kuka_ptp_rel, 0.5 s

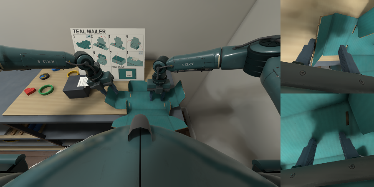R joints 90 22 -115 86 -80 69 62, 447 -91 25, -15 0 -99, -2 -100 0, 50. L joints 98 45 -118 102 -77 53 50, 451 154 73, 0 -30 -95, 0 -95 30, 51. Torso joints 459. Base. Head 0 52. Camera 101 0 510, 62 0 -79, 0 -100 0

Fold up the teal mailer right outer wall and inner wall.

L: PTP_REL {A1 -8.53, A2 5.24, A3 4.81, A4 -2.91, A5 8.61, A6 -5.88, A7 -14.74}
L: GRIP(18.9)
